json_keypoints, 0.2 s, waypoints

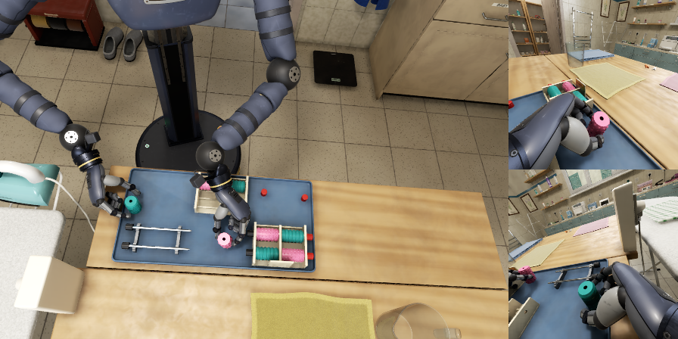R 474 -222 39, 42 70 -57, 86 -51 0, 32, tips 15 14 124, 15 79 125, 6 44 74, -10 40 66, -21 39 60. L 643 -1 54, 54 -39 -74, -66 -75 -8, 18, tips 15 -23 124, 15 -68 125, 6 -44 69, -10 -41 62, -21 -40 56. Camera 856 -84 937, -39 22 -89, 31 95 10
{"right": {"points": [423.3, -306.1, 107.8, 451.5, -208.2, 39.3, 496.3, -234.9, 39.4], "thumb": [15.2, 14.3, 123.8], "index": [15.2, 79.3, 125.1], "middle": [6.0, 43.6, 74.1], "ring": [-9.8, 40.1, 66.4], "little": [-21.4, 39.2, 59.9]}, "left": {"points": [578.6, 46.2, 143.7, 630.9, -15.1, 52.8, 655.8, 13.3, 55.9], "thumb": [14.6, -23.1, 124.2], "index": [15.2, -68.0, 125.2], "middle": [6.2, -44.0, 69.2], "ring": [-10.1, -40.6, 61.5], "little": [-20.9, -39.5, 55.8]}}

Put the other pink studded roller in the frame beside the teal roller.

{"right": {"points": [423.4, -306.0, 108.0, 451.6, -208.0, 39.4, 496.6, -234.9, 39.5], "thumb": [15.3, 14.3, 123.8], "index": [15.4, 79.3, 125.3], "middle": [6.0, 43.7, 74.2], "little": [-20.9, 39.4, 59.6]}, "left": {"points": [579.9, 49.3, 159.7, 621.1, -1.2, 58.3, 639.2, 12.9, 61.3], "thumb": [16.0, -40.5, 120.1], "index": [17.2, -52.7, 121.2], "middle": [6.2, -44.1, 66.2], "ring": [-10.2, -40.6, 59.4], "little": [-20.9, -39.5, 53.8]}}
